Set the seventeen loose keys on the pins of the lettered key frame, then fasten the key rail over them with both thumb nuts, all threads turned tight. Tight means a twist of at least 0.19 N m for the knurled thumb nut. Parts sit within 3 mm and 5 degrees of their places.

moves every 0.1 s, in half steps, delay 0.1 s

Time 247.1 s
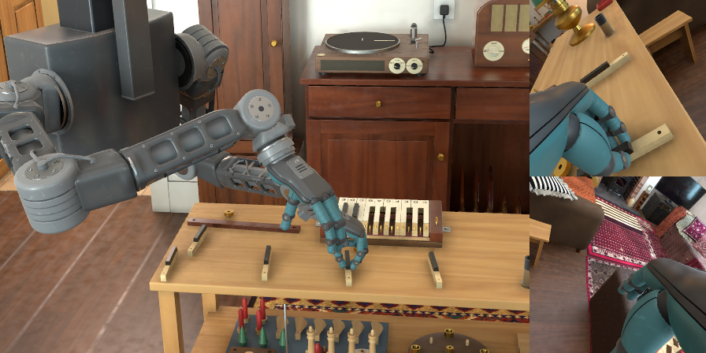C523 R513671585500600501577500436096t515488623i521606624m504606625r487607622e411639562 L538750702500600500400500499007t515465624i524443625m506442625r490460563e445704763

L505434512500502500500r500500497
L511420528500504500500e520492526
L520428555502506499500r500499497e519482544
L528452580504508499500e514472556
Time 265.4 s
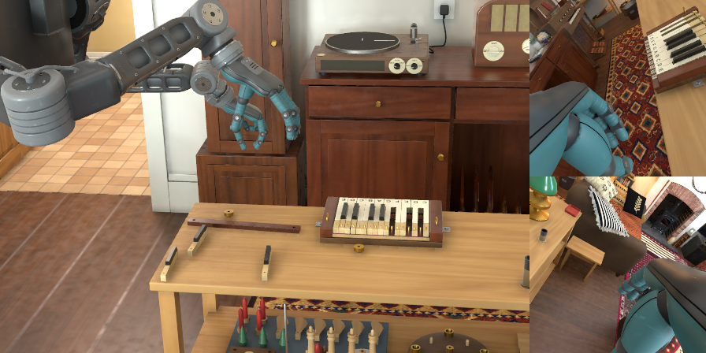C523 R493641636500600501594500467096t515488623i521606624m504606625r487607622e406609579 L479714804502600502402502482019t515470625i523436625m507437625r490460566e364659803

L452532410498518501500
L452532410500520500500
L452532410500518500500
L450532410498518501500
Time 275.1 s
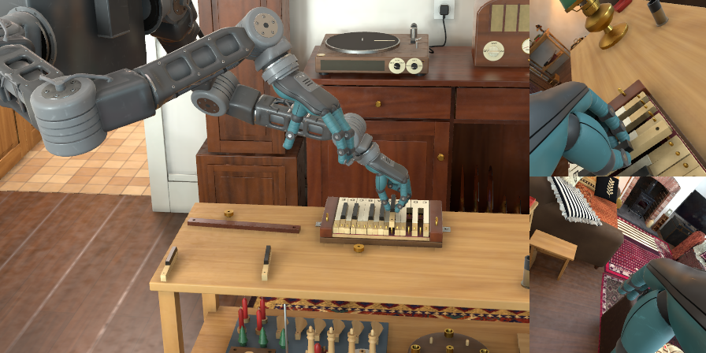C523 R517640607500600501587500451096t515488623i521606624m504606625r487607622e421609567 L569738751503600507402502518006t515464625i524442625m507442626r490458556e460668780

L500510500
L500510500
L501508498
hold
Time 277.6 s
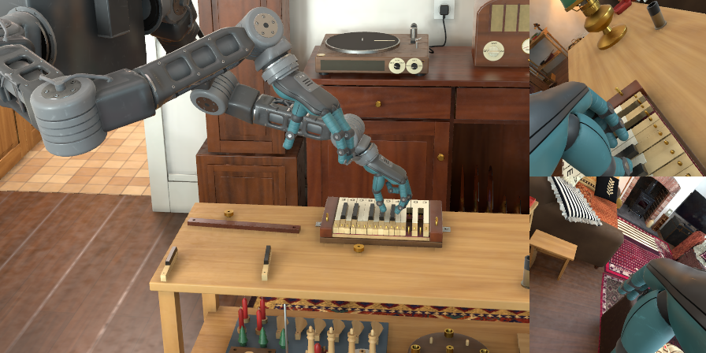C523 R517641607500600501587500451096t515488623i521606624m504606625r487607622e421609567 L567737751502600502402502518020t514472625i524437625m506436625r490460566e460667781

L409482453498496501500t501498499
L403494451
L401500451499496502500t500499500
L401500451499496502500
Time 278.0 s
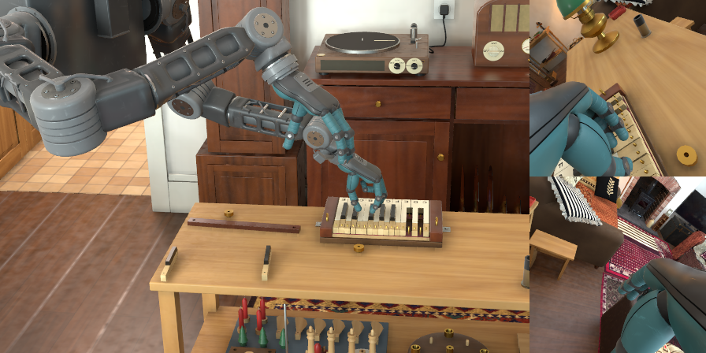C523 R517640607500600501587500451096t515488623i521606624m504606625r487607622e421609567 L549734742502600501401502515019t515470624i524436625m506436625r490460566e445670782

L402500449499496502500e419506486
L401500451499496502500
L401500451498496501500
L401500451498496501500
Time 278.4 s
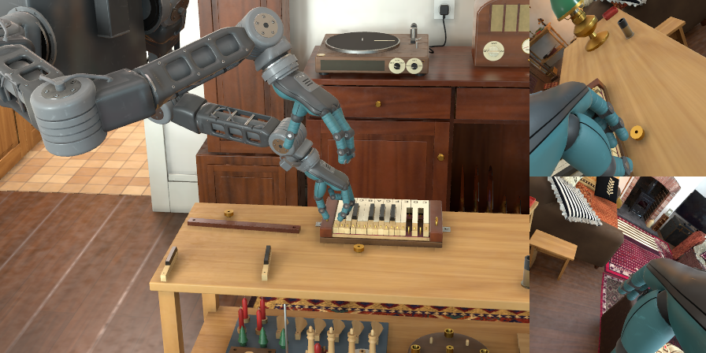C523 R517640607500600501587500451096t515488623i521606624m504606625r487607622e421609567 L529734732501600501401501512019t515471625i524436625m506436625r490460566e428672779

L401500451499496502500e427488487
L401500451499496502500e439480502
L403502451e451476514
L403506451499496502500e461476514
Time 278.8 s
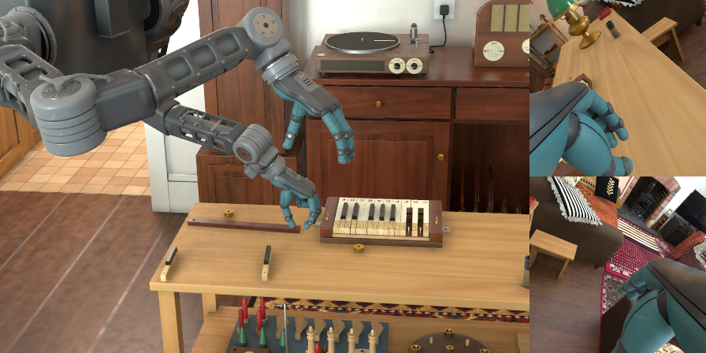C523 R517641607500600501587500451096t515488623i521606624m504606625r487607622e421609567 L508733721501600500400501509019t515471625i524436625m506436625r490460566e412669776

L413522456e472482511
L427538464e488488513
L452546477e500496508
L478540490e502502499
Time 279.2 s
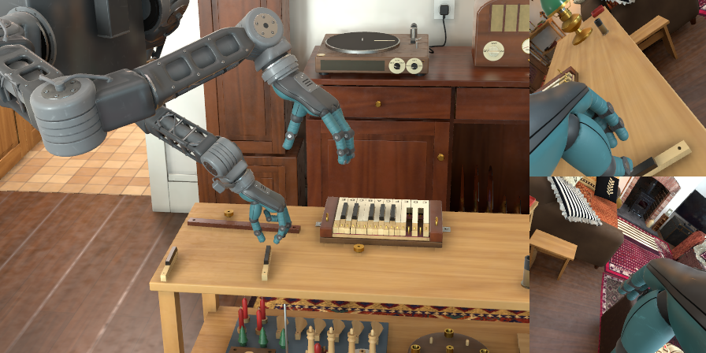C523 R517641607500600501587500451096t515488623i521606624m504606625r487607622e421609567 L491739713500600501400500508019t515471625i524436625m506436625r490460566e406665779

L495524497498500499500e501504496
L501508498e501502498
hold
hold
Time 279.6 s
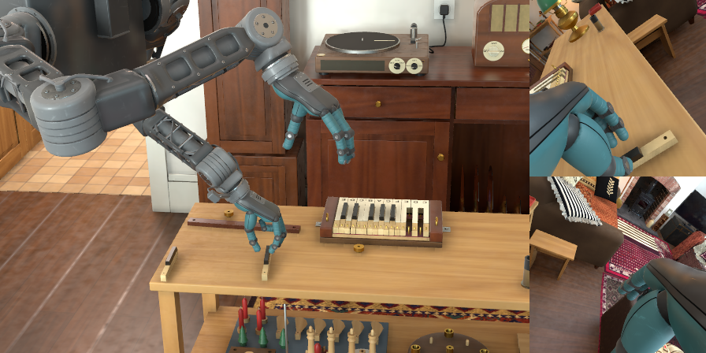C523 R517641607500600501587500451096t515488623i521606624m504606625r487607622e421609567 L489743712500600500400500508019t515471625i524436625m506436625r490460566e406666778

L502516501
L504530501
L504534501
L502530501t500494500i500504500m500504500
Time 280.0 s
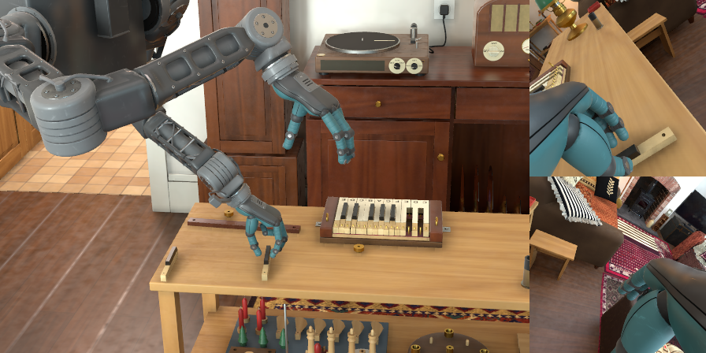C523 R517641607500600501587500451096t515488623i521606624m504606625r487607622e421609567 L490747712500600500400500508019t515471625i524436625m506436625r490460566e407667777

L500520500
L500510500t500494500i500504500m500505500
Lt500494500i500505500m500505500
Lt500499500i500505500m500505500
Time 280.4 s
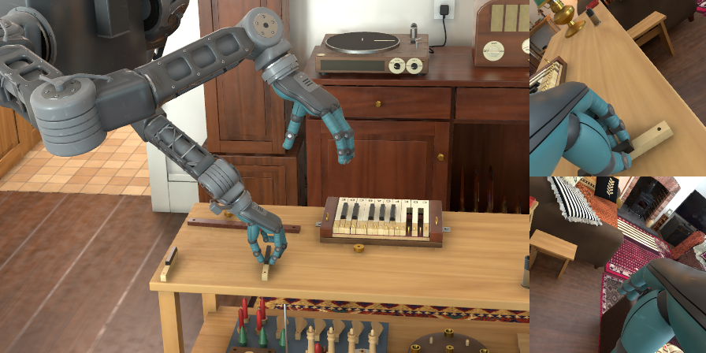C523 R517641607500600501587500451096t515488623i521606624m504606625r487607622e421609567 L490751712500600500400500508010t515465625i524440625m506441625r490460566e407668776

Li500503500m501500500
Lt501493498i499501499m500501499
Lt501487496i499502499m500502498r500500498
Lt501485495i499504498m499505497r500500497
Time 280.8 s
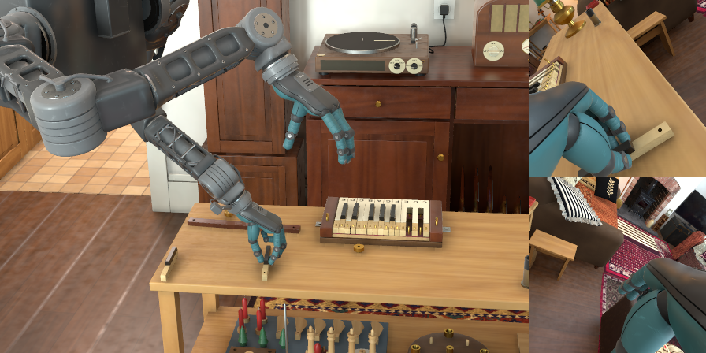C523 R517641607500600501587500451096t515488623i521606624m504606625r487607622e421609567 L490751712500600500400500508008t515465625i524442626m506442625r490460566e407668776

L500496500t501487496
L500478500i499507497m500507497r500500497
L502456501r500500497
L514432508i498506498
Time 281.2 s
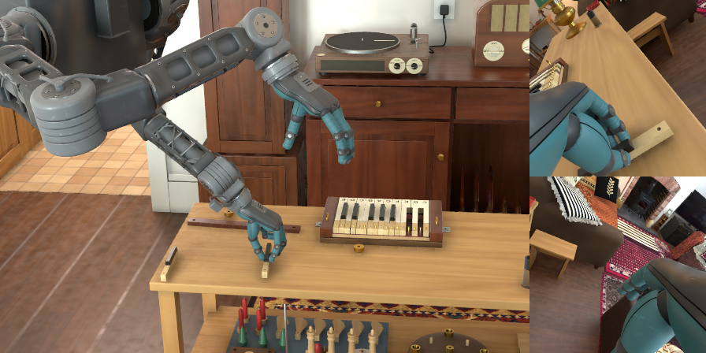C523 R517641607500600501587500451096t515488623i521606624m504606625r487607622e421609567 L490748712500600500400500508007t515464625i524442625m506441625r490460562e407667776

L533418515502500501500r500500497e522490533
L563430527502502501500
L590456537502502501500i499506498m499506498r500499497
L603480542502504501500
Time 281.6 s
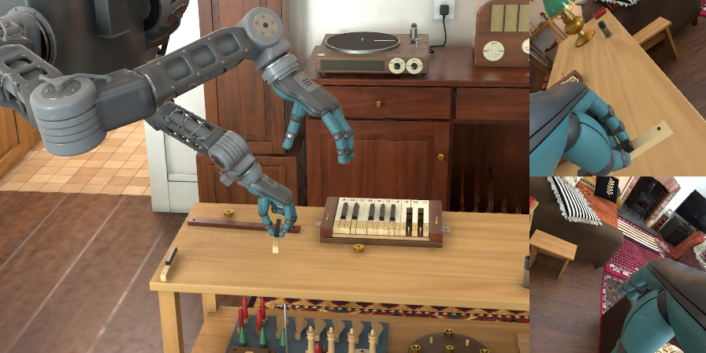C523 R517641607500600501587500451096t515488623i521606624m504606625r487607622e421609567 L499734716500600501400500508007t515464625i523442625m507442625r490460559e411665782

L606492545502504499500
L607498548502504499500r500499499
L606500545502502499500
L606500543502502499500e583496514
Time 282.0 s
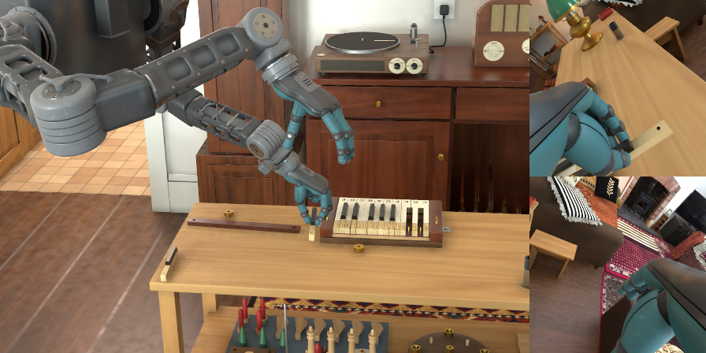C523 R517641607500600501587500451096t515488623i521606624m504606625r487607622e421609567 L521732726500600502401500511007t515464625i523442625m506442625r490458557e427667787

L606500545502502499500r500499499e583492514
L607500548502504499500e582488510
L608500546503504497500e578488502
L608500546503504497500
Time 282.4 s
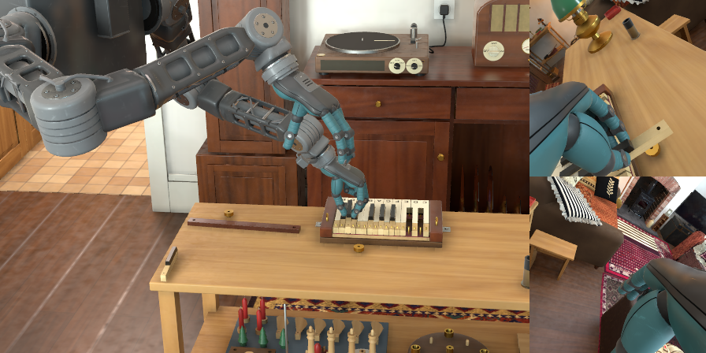C523 R517640607500600501587500451096t515488623i521606624m504606625r487607622e421609567 L544732735501600504401501513007t515464625i523442625m506442625r490457556e444665789

L606500545
L605498547502502499500
L604498545504504499500
L591502539
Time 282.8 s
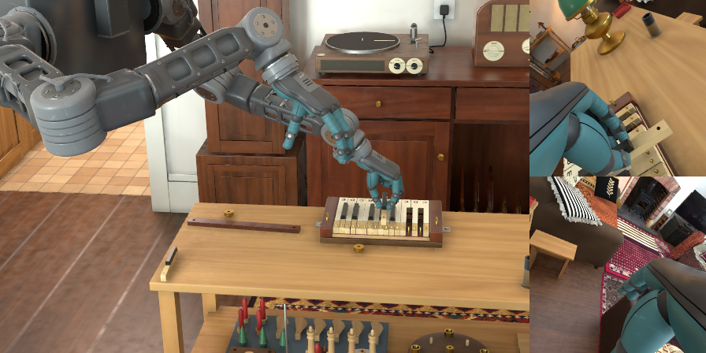C523 R517641607500600501587500451096t515488623i521606624m504606625r487607622e421609567 L566732744502600505401501515007t515464625i523442625m506442625r490457556e461662788

L572506532
L543518518501500498500
L519526507
L502522501
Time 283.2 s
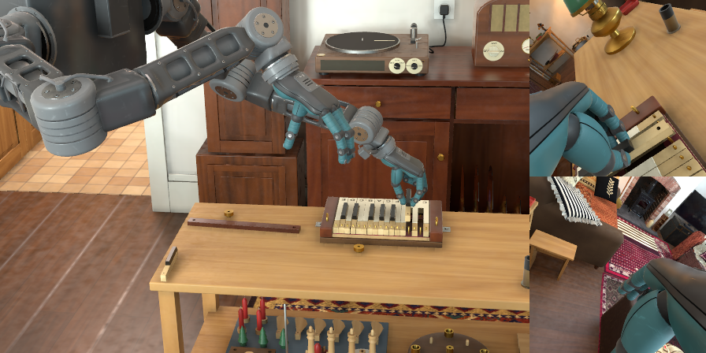C523 R517640607500600501587500451096t515488623i521606624m504606625r487607622e421609567 L579734750503600506401502516007t515464625i523442625m506442625r490457556e472660783

hold
L502500501
hold
hold
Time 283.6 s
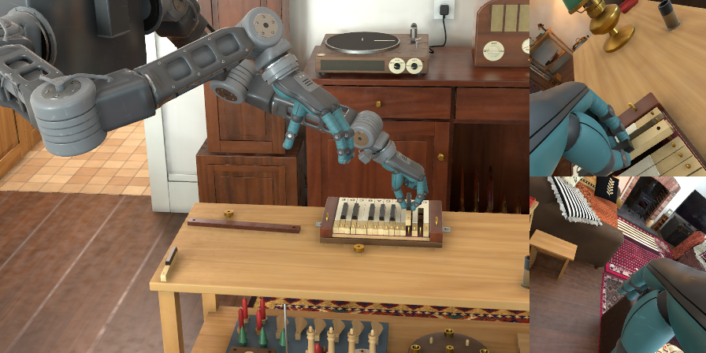C523 R517640607500600501587500451096t515488623i521606624m504606625r487607622e421609567 L579736750503600506401502516007t515464625i523442625m506442625r490457556e473661782

L502504499498502499500
L504506499
L504506501
L500506500498500499500
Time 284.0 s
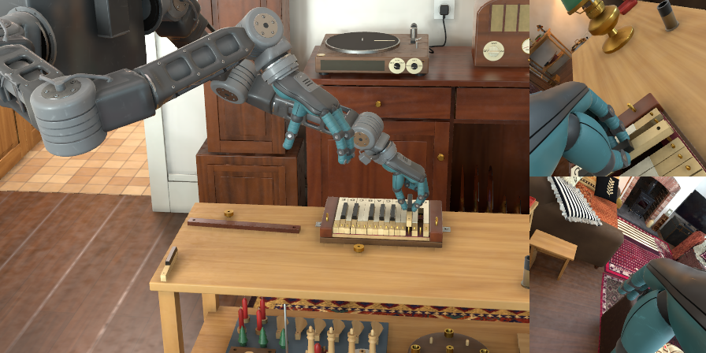C523 R517641607500600501587500451096t515488623i521606624m504606625r487607622e421609567 L580737750503600505401502517007t515464625i523442625m506442625r490457556e473661781

L498506499
L498506499
L500506500
L501508498
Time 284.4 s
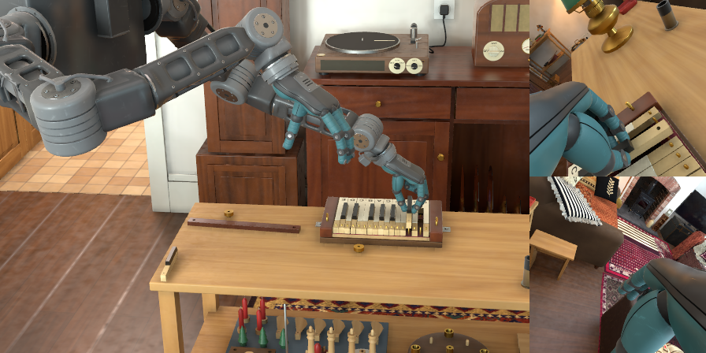C523 R517641607500600501587500451096t515488623i521606624m504606625r487607622e421609567 L579738750504600505401503517007t515464625i523442625m506442625r490457556e473661781

L501510498
L500512500
L500508500
hold
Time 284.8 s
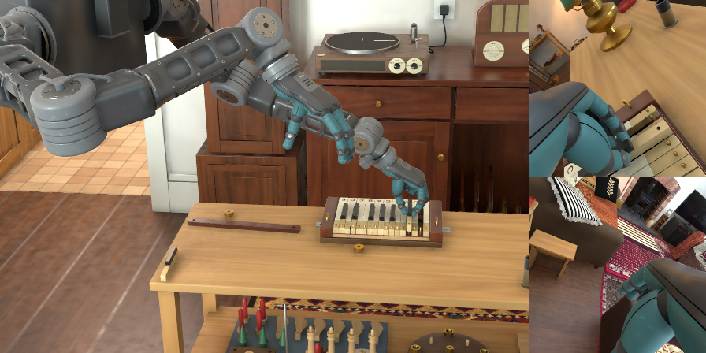C523 R517641607500600501587500451096t515488623i521606624m504606625r487607622e421609567 L579740750504600505401503517007t515464625i523442625m506442625r490457556e474662780

hold
L500502500
L500506500498500501500
L499510502496500501500
L501512502496500501500
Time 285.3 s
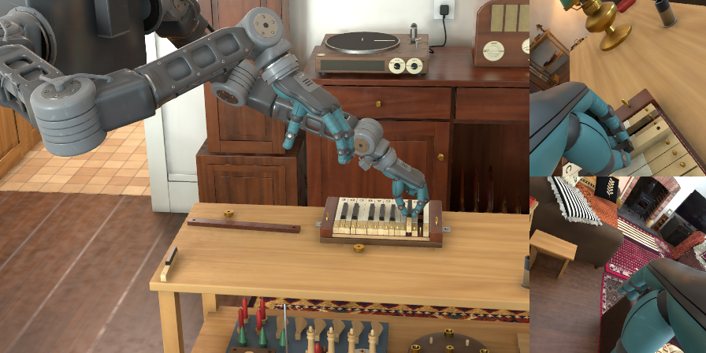C523 R517641607500600501587500451096t515488623i521606624m504606625r487607622e421609567 L579741750503600504401502517007t515464625i523442625m506442625r490457556e474662779

L500510500496500501500
L502506501t501491497i500504499m500505498
Lt500497499i500501499m500502499
L500504500t500501500i500499500m500499500
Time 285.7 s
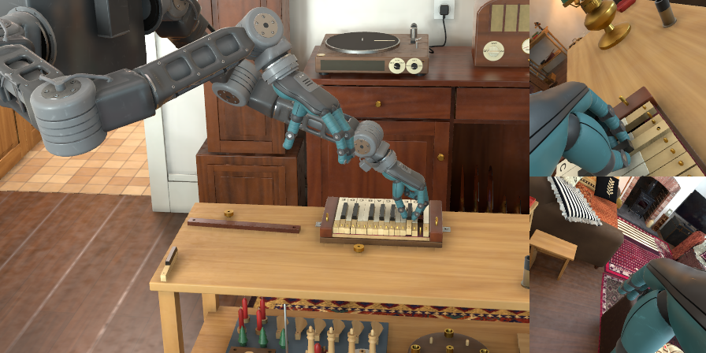C523 R517641607500600501587500451096t515488623i521606624m504606625r487607622e421609567 L580743750503600501401502517007t515464625i524442625m506442625r490457556e474662779

Lt500503500i500497500m500496500
Lt500504500i500496500m500496500
hold
Li500499500
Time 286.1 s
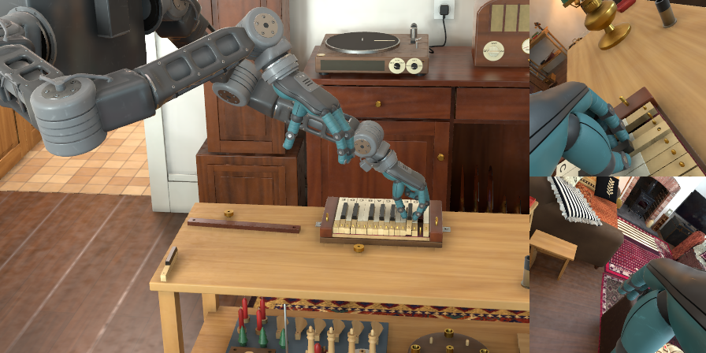C523 R517641607500600501587500451096t515488623i521606624m504606625r487607622e421609567 L580743750503600501401503517012t515466624i524439625m506439625r490457556e475662779

Lt500503500
hold
Lt500503501
Lt500504501
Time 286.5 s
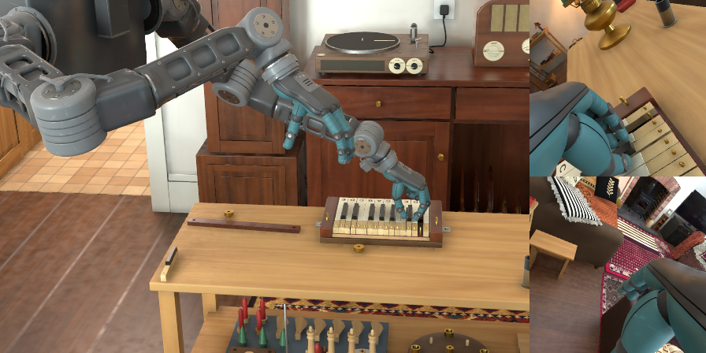C523 R517641607500600501587500451096t515488623i521606624m504606625r487607622e421609567 L580743750503600501401503517014t515467624i524438625m506437626r490457556e475662779

hold
hold
L496490501t500504501
L496476501
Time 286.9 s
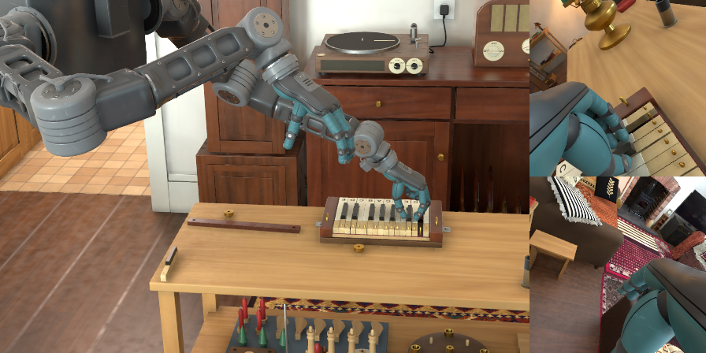C523 R517640607500600501587500451096t515488623i521606624m504606625r487607622e421609567 L580743750503600501401503517015t515468624i524438625m506437626r490457556e475662779

L499456502r500501502
L502448501t500499500r500501505
L501454498t500498499r500501505
L500468500r500501506
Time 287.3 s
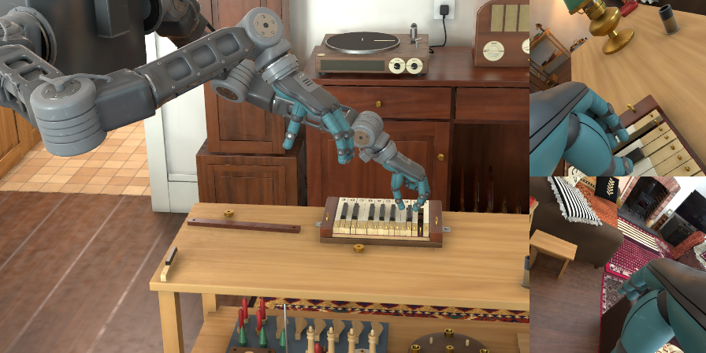C523 R517640607500600501587500451096t515488623i521606624m504606625r487607622e421609567 L579735750503600501401503517018t515471625i524438625m506437626r490458558e473660783

L500486500r500501505
L500494500r500501505
hold
L500500500
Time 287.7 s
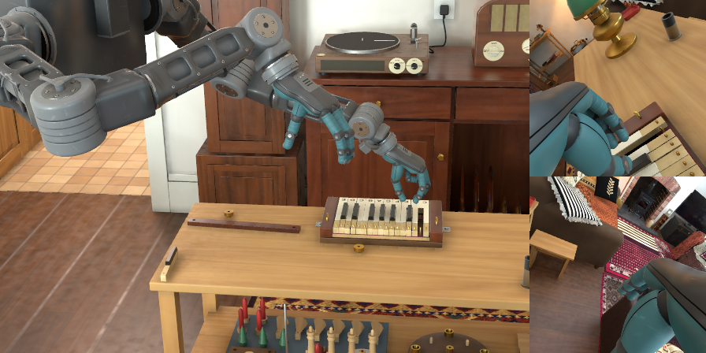C523 R517641607500600501587500451096t515488623i521606624m504606625r487607622e421609567 L580731750503600501401503517016t515469624i524438625m506437626r490459565e473659785

hold
hold
B495498505
B484494517
B469488533
